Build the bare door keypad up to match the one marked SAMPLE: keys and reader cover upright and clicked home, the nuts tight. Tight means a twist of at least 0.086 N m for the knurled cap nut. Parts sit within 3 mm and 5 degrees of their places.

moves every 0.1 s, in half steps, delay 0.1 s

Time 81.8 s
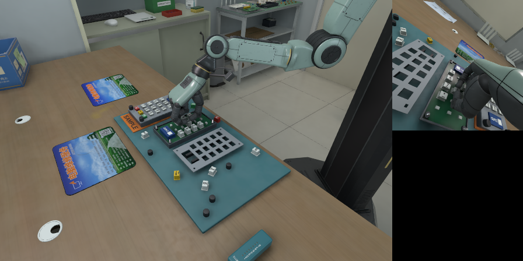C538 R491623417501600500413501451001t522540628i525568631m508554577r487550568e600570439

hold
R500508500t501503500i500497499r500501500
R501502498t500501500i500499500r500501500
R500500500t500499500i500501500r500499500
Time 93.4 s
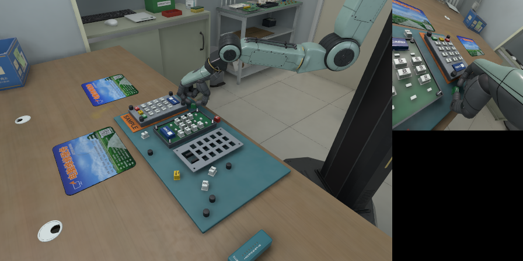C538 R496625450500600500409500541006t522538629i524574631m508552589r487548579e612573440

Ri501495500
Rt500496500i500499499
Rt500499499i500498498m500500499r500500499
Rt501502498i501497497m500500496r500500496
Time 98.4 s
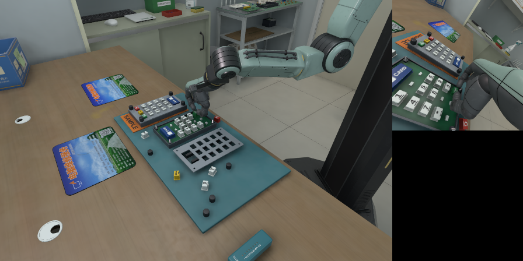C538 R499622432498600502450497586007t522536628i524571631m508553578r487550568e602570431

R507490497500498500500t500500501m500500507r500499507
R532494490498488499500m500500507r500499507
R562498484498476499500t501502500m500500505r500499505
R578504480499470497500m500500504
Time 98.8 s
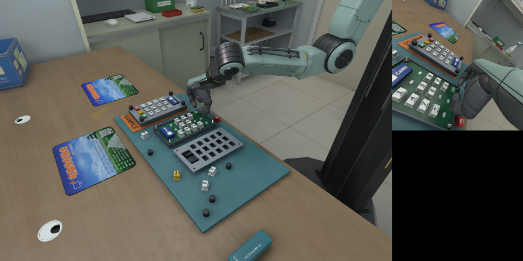C538 R502620431498600501446498584010t522535629i523576631m508553585r487549576e605571432

R576510479498470496500r500500502
R549520486497480498500
R520526494498492499500
R503522499
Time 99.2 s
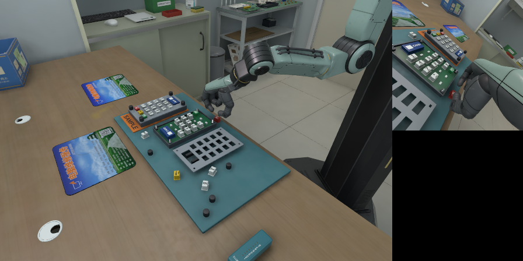C538 R517622427499600500431499572009t522536628i523577631m508552589r487548579e622574437

R499516502
R500508500
hold
hold
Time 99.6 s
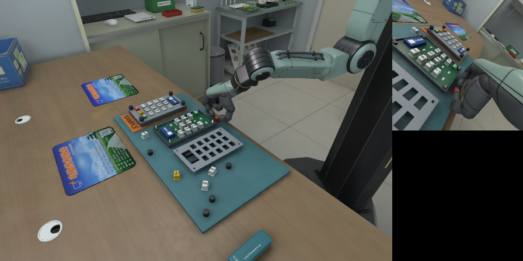C538 R518625426500600500430500571009t523536628i523577631m508552589r487548580e623574437

hold
Rt500503500i501496499
Rt500504501i501494500
hold
Ri500495500
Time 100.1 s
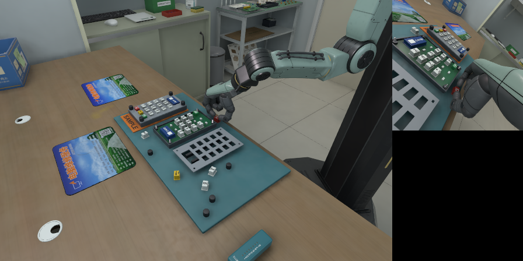C538 R518625426500600500430500572004t523539629i524572631m508552589r487548580e623574437

Rt500498499i500499499
Rt500501498i500497498m500500498r500500498
Rt500503498i501497498m500500496r500500496
Rt500503498
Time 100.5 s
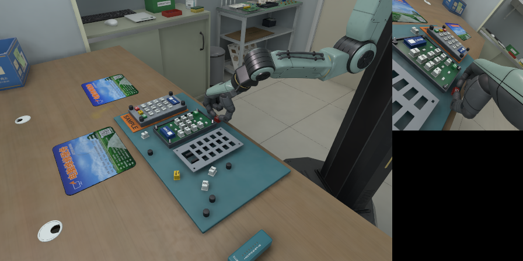C538 R518625426500600500430500572005t522538629i524571630m508553588r487548579e623574437

R500494500t501505498i501496498m500500496r500500496
R500482500m500500496r500500497
R500470500500498500500m500500496r500500497
R498462499500492500500t500504498m500500496r500501497
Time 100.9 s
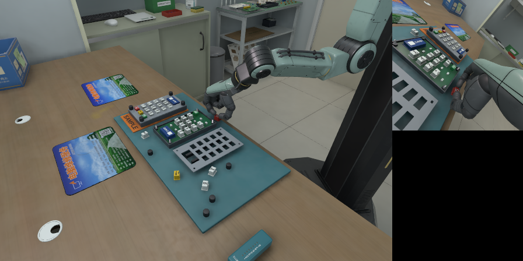C538 R518623426499600500430500571004t523538629i525571630m508553583r487548574e623574437

R497464498501478498500
R493476496501458498500m500500496r500501497
R493488493500444500500
R493494493499440502500
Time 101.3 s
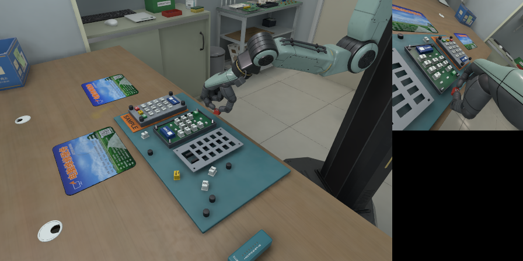C538 R517616426501600501415500553005t522538628i525571630m508553578r487550570e625574438

R493498493499440502500i500496499m500501499r500502498
R493500493499442502500
R492500495499444502500
R493500496500446500500
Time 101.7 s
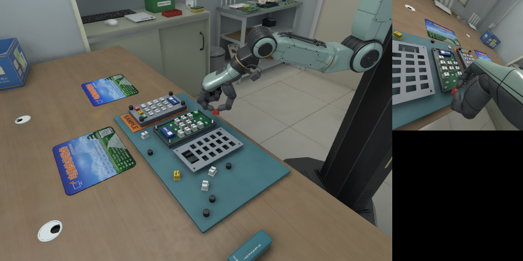C538 R515616424500600501401500511005t522538628i524571631m508554577r487552568e629574440

R494500494498448499500
R493500493498446499500
R492500495499444502500
R492500495499442502500
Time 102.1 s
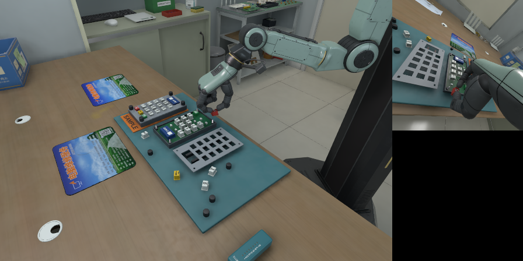C538 R513616423500600501405500469005t522538628i524571631m508554577r487552568e626574439

R491500492498438499500
R491500492499434497500
R490500494501428498500
R488500493500422500500
